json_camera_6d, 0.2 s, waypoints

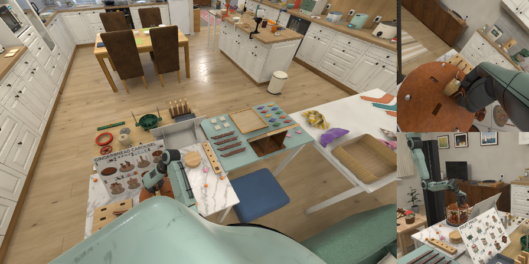R -233 313 852, 0 63 78, -91 31 -26, 4, tips 18 42 148, 31 65 150, 5 65 150, -13 52 68. Base. Head 54 50. Camera 1038, 0 -64 -77
{"arm": {"position": [-0.233, 0.313, 0.852], "rotation": [0.404, 0.712, -0.574, -0.915, 0.311, -0.257], "gripper": 0.004, "thumb": [0.018, 0.042, 0.148], "index": [0.031, 0.065, 0.150], "middle": [0.005, 0.065, 0.150], "ring": [-0.013, 0.052, 0.068]}, "base": [0.000, 0.000, 0.000], "head": [0.938, 0.873]}

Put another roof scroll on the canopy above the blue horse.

{"arm": {"position": [-0.233, 0.313, 0.853], "rotation": [0.404, 0.711, -0.575, -0.915, 0.311, -0.258], "gripper": 0.000, "thumb": [0.017, 0.059, 0.143], "index": [0.029, 0.057, 0.146], "middle": [0.006, 0.056, 0.145], "ring": [-0.013, 0.052, 0.068]}, "base": [0.000, 0.000, 0.000], "head": [0.938, 0.873]}
